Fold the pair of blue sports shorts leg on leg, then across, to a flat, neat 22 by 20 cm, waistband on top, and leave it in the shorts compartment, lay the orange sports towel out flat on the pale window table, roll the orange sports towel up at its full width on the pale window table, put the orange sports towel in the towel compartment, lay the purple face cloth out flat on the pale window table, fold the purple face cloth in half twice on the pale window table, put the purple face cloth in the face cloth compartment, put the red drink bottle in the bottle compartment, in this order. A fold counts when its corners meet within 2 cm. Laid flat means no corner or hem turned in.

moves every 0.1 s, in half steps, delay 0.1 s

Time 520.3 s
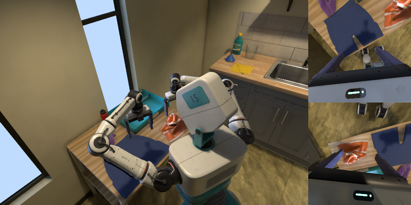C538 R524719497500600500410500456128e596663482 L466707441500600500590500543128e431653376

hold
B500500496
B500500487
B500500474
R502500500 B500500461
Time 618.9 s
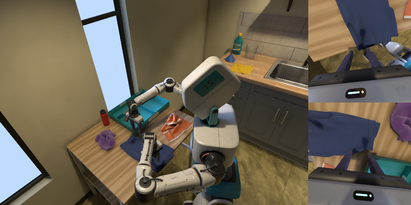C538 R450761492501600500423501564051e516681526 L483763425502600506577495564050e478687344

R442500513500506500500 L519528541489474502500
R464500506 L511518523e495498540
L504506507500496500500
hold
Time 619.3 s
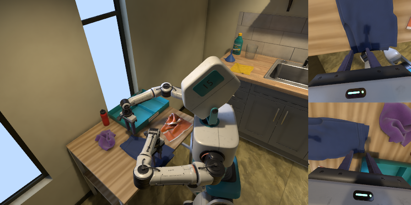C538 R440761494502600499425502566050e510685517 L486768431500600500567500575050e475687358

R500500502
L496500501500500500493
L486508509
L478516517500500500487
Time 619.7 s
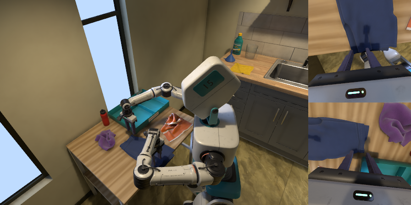C538 R440761494501600500425501566050e510684517 L486768432500600500566500575049e475687358

L477520519
L482524516500500500497
L488526509
L493528504
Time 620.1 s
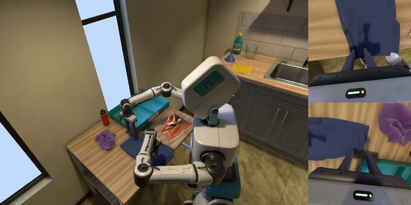C538 R440761494501600500425501566050e510684517 L481773436501600500566500575034e475690362

L495532503
L498534501
L500522502
hold
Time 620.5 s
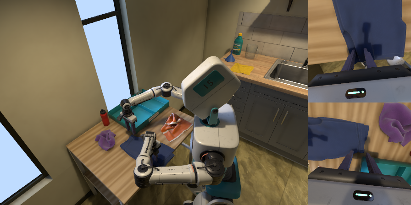C538 R440761494501600500425501566050e510684517 L480780436500600500566500575034e475694364

hold
L500500500502500500494
hold
L500500500500500500500
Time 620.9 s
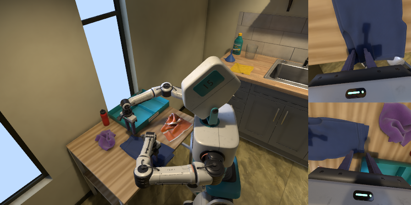C538 R440761494501600500425501566050e510684517 L480780436500600500566500575034e475695363

hold
hold
hold
L500498500500500500494
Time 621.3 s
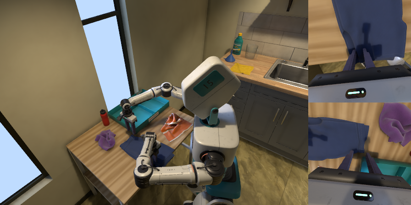C538 R440761494501600500425501566050e510684517 L480780436500600500566500575028e475695363

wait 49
L500500500500500500494
hold
hold
hold
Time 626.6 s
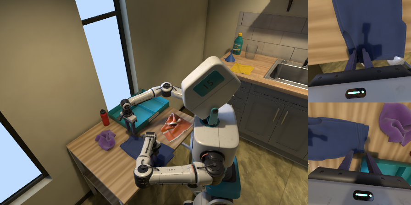C538 R440761494501600500425501566050e510684517 L480780436500600500566500575022e475695363

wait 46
L500500500500500500492
L500500500500500500492
L500500500500500500492
hold
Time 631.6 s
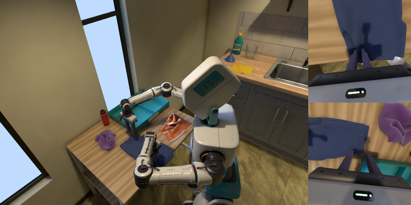C538 R440761494501600500425501566050e510684517 L480780436500600500566500575013e475695363

L500500500500500500495
L500500498500500500495
L500500498500500500495
hold
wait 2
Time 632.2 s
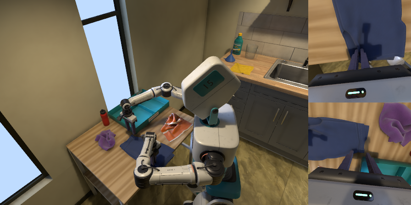C538 R440761494501600500425501566050e510684517 L480780436500600500566500575009e475695363

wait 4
L499496496
L496490491
L496490489
L496492489
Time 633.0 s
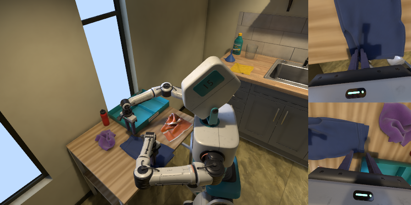C538 R440761494501600500425501566050e510684517 L480779435500600500566500575009e475694362

L495496487
L495500487
L495500487
L495500485498500501500
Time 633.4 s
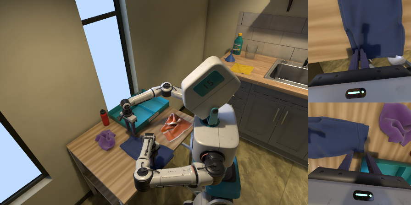C538 R440761494501600500425501566050e510684517 L479778432500600500566500575008e475694359

L495500485e501490488
L495500485
L496500491
hold
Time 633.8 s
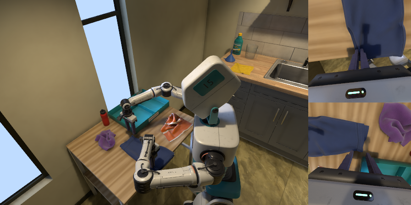C538 R440761494501600500425501566050e510684517 L478778429499600500566501575008e475692357

hold
hold
hold
L500500500500500500519
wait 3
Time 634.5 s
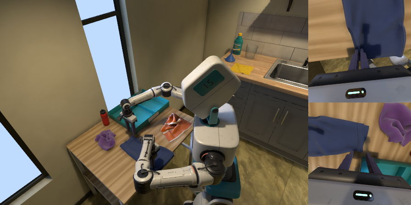C538 R440761494501600500425501566050e510684517 L478778429500600500566501575008e475693356

hold
hold
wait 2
L489506485
L476510472502502499500
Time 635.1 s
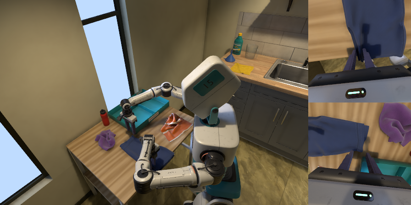C538 R440761494501600500425501566050e510684517 L478778429500600500566501575027e475693356

L471508467
L469504466
L472500469500502500500
L476496470502506499500
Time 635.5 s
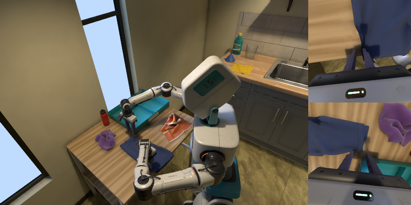C538 R440761494501600500425501566050e510684517 L472780422500600501567499574027e477694349

L480482473505510497500
L481470475505512497500
L483460478505514497500
L486458480505516495504
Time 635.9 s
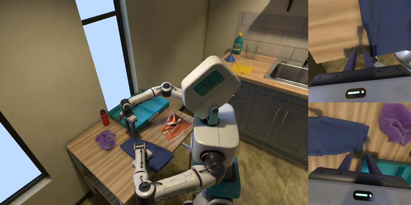C538 R440761494501600500425501566050e510684517 L467776416502600504572496570027e479693341

L488462483507518497500
L489466487508520500516e513482472
L491470488510522500500
L491472488512524501527
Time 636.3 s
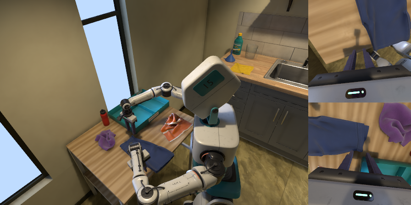C538 R440761494501600500425501566050e510685517 L464768412505599509581491559027e481689335

L490474490514526503500
L490476490514528503512
L490478490512528503500
L490478490514526503512
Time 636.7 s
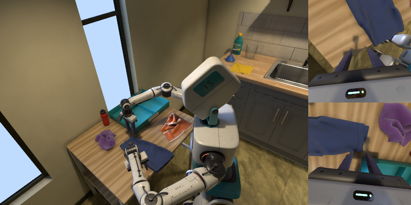C538 R440761494501600500425501566050e510685517 L462762410506598518591487540066e485689328

L494480492514526503500
L494480492514528503511
L493482494514528503500
L495484495514526503512
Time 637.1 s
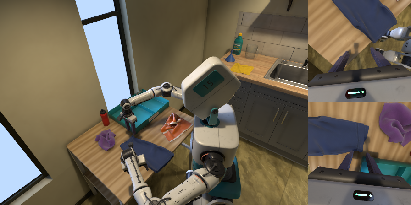C538 R440761494501600500425501566050e510685517 L460757408509596527597486518089e488691322

L497486497514526503500
L499486498512524503500
L500492498508516502500
L500498500
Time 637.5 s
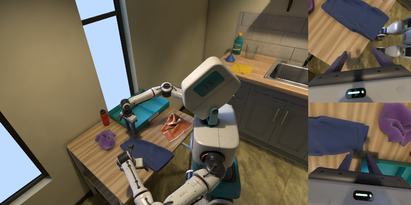C538 R440761494501600500425501566050e510685517 L459753407512593534599488497101e490692319

hold
hold
R481516485496500499500
R466532471492500498497
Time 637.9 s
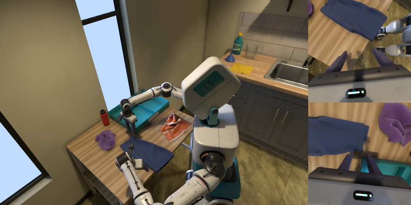C538 R439761494501600499425501566050e510685517 L459753407513593535599488494101e490693319

R466540471490500498500
R472542479490500500500
R484546488492500500500
R493548494496500501500
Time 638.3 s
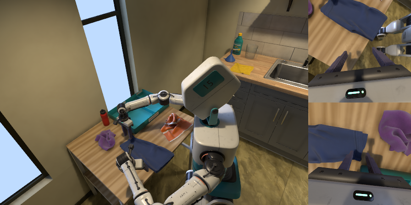C538 R433770488503600492425508566047e505693506 L459753407513593535599488494101e490693319

R496552499
R498552501
R500532500
R500510500
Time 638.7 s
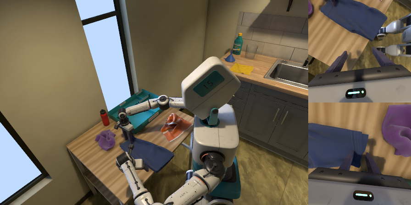C538 R432781488503599490425509566047e504701502 L459753407513593535599488494101e490693319

hold
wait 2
R500502500
R500504500
hold
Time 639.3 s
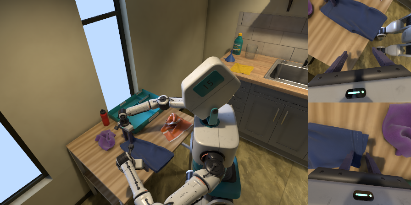C538 R432782488503600491425508566047e504701503 L459753407513593535599488494101e490693319

R500502500
R500504500
hold
hold
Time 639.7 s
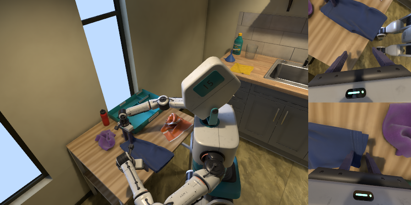C538 R432782488503600491425508566047e504701502 L459753407513593535599488494101e490693319

R500504500500500500496
hold
R500506498500500500492
R500506498
R502504499500500500496
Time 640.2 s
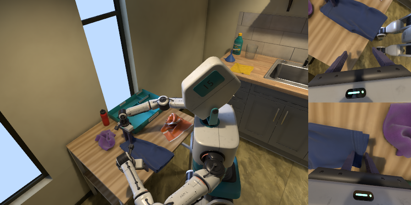C538 R433782488503599490425509566039e504702502 L459753407513593535599488494101e490693319

R503506497
R503506497500500500495
R505504497
R503506497500500500496
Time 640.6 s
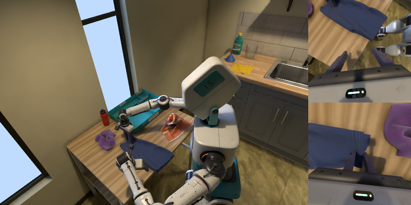C538 R433782487503599490425509566031e504701503 L459753407513593535599488494101e490693319

R505506497
R505506497500500500495
R505506497
R503506497500500500495
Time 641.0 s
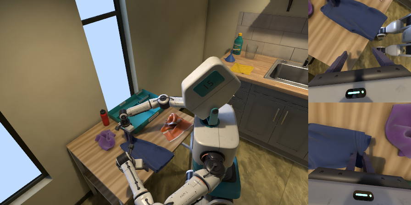C538 R434782486503599490425509566022e505701505 L459753407513593535599488494101e490693319

R505506497
R505506497500500500494
R505506497
R505506495500500500493
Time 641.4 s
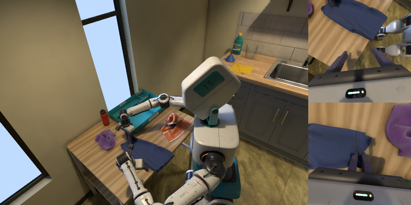C538 R435782486503599490425509566014e505700506 L459753407513593535599488494101e490693319

R505506495500500500493
R507508496500500500495
R508508494500500498495
R507508496499500498495
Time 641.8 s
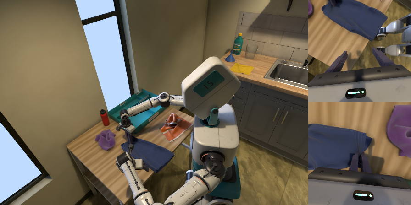C538 R435781485502600491425508566010e506699508 L459753407513593535599488494101e490693319

R505508497
hold
hold
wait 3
R505484497504500499500
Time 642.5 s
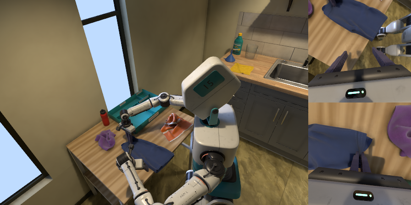C538 R436781485502599490425508566007e506699508 L459753407513593535599488494101e490693319

R510460494506500499500
R510448492506502501500
R510446492506502501500
R512448491506500501500
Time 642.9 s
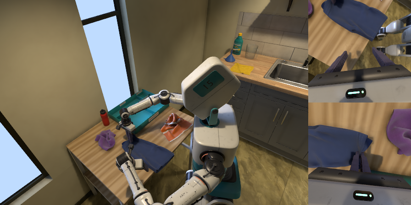C538 R437774484502600494425506566007e507694510 L459753407513593535599488494101e490693319

R515448487505500503500
R518448484505500503500
R521450480506500501500
R524454477506500501500
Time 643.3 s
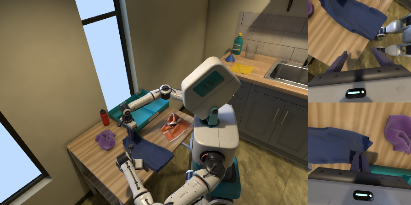C538 R441763481499600498425501567007e509685514 L459753407513593535599488494101e490693319

R523458479505500503500
R515474487504500501500
hold
hold
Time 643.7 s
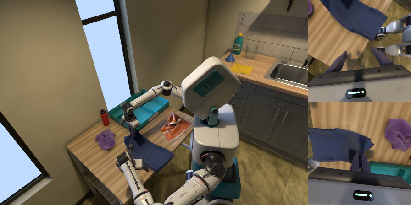C538 R445754477497600503426496567007e510679515 L459753407513593535599488494101e490693319

hold
hold
hold
R513490487505500505500
R528480476508500510500
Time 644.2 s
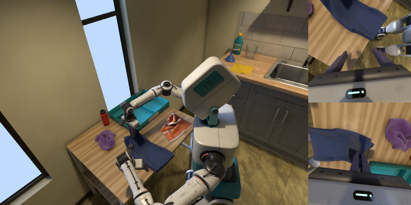C538 R445754477498600502425497567007e510679514 L459753407513593535599488494101e490693319

R533476471509500512500
R533482471509498512500e510462500
R534488469510498510500
R534492469510500510500
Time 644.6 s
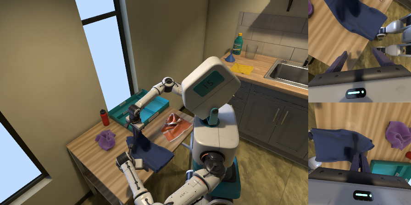C538 R452750471489599509426486565007e513672516 L459753407513593535599488494101e490692319

R536496469512500511500
R536496469511500513500
R536498467511500513500
R534498469510500510500
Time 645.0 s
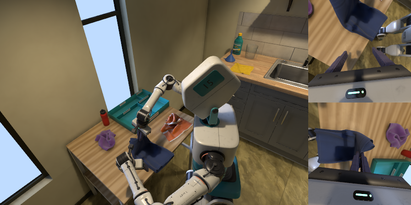C538 R460749464480596518428473564007e513666513 L459753407513593535599488494101e490692319

R521500480507500506500
hold
hold
hold
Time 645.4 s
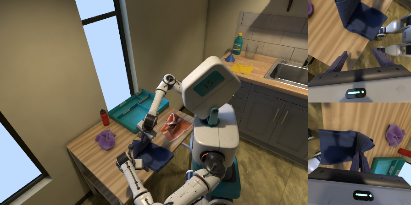C538 R464749459474594523429465562006e513663509 L459753407513593535599488494101e490692319

hold
hold
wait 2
R498500500
R494500501 B498500500
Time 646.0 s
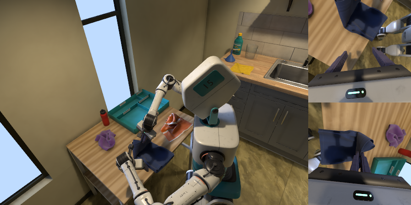C538 R464749459475594523429466562006e513664509 L459753407513593535599488494101e490692319

R491500502 B496500500
R491498502 B494500500
R487498503 B492500500
R483500504 B491500500
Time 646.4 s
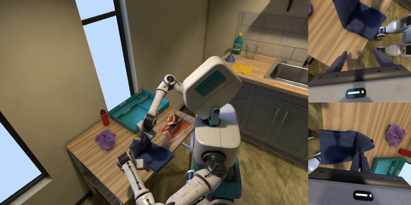C538 R464749459475594523429466562006e514664508 L461753406513593535599488495101e491692319

R481500504 B490500500
R479500503500500502500 B489500500
R476500505 B488500500
R474498506 B487500500
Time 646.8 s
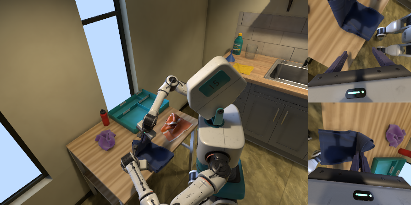C538 R464749459474594523429466562006e518665507 L466753405513593535599488495101e496692318

R472498506 B486500500
R470500505 B485500500
R470500507 B484500500
R470500507 B484500500
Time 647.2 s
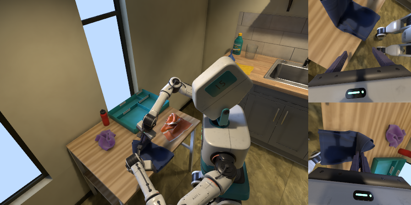C538 R464749459474594523429466562006e522667504 L472753404513593535599488495101e502692316

R470500507 B484500500
R468500507 B484500500
R468498507 B484500500
R470498507 B485500500
